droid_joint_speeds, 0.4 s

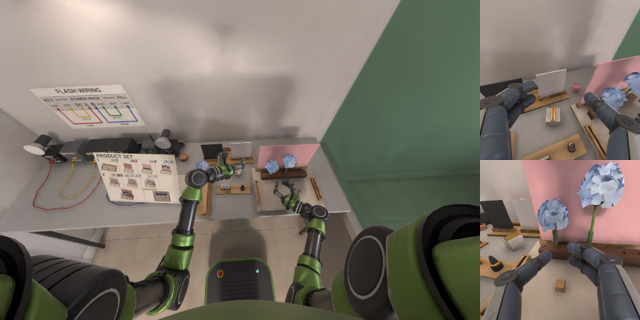R joints 32 -15 97 79 -82 0, 509 -256 897, 95 19 -23, 21 -98 3, 23, tips 0 -21 145, 12 19 147, -12 19 147. L joints -13 -2 116 56 -67 50, 586 -10 1051, 85 -37 -39, -41 -91 -3, 74, tips 0 46 146, 12 -45 147, -12 -45 147. Torso joints 672. Base. Camera 106 -16 1669, 60 -3 -80, -6 -100 -1

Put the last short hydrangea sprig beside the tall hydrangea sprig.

[0.06, 0.03, -0.05, 0.01, -0.06, -0.02, 0.82, 0.000, 0.000, 0.000, 0.000, 0.000, 0.000, 0.000, 0.000, 0.000, -0.07, 0.02, -0.01, -0.08, 0.03, 0.05, 0.41, 0.000, 0.000, 0.000, 0.000, 0.000, 0.000, 0.000, 0.000, 0.000, 0.000, 0.003, 0.216, 0.014]
